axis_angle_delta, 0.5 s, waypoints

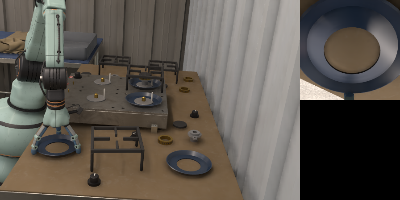R 150 -342 11, 0 2 -100, 18 -98 -2, 142, tips 0 -79 146, 73 40 144, -74 40 144. Base. Camera 450 -1466 659, 1 93 -37, 100 2 7

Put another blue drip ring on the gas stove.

position: 0.1 0.0 1.0; rotation: -0.95 -0.04 0.32 1.0; gripper: 13.3; thumb: 0.0 4.1 0.4; index: -4.8 -2.6 0.5; middle: 4.9 -2.6 0.5
base: -0.1 0.0 0.0
